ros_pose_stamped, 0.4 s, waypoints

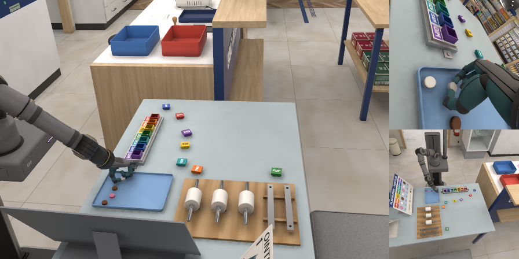R 497 -26 841, 0 0 -100, 74 68 0, 6, tips 15 25 90, 16 51 91, 6 37 58. Base. Camera 939 -1057 1682, -15 84 -51, 99 15 -5
pose: {position: {x: 0.4972, y: -0.0260, z: 0.8410}, orientation: {x: -0.402, y: -0.916, z: 0.000, w: 0.002}}
gripper: {position: 0.0060}
thumb: {thumb_x: 0.0145, thumb_y: 0.0253, thumb_z: 0.0897}
index: {index_x: 0.0155, index_y: 0.0512, index_z: 0.0909}
middle: {middle_x: 0.0055, middle_y: 0.0366, middle_z: 0.0576}
base: {forward: 0.0000, left: 0.0000, turn_left: 0.000}

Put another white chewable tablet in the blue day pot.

pose: {position: {x: 0.4971, y: -0.0259, z: 0.8504}, orientation: {x: -0.400, y: -0.917, z: 0.000, w: 0.002}}
gripper: {position: 0.0000}
thumb: {thumb_x: 0.0148, thumb_y: 0.0305, thumb_z: 0.0878}
index: {index_x: 0.0164, index_y: 0.0457, index_z: 0.0888}
middle: {middle_x: 0.0055, middle_y: 0.0366, middle_z: 0.0550}
base: {forward: 0.0005, left: 0.0002, turn_left: 0.000}
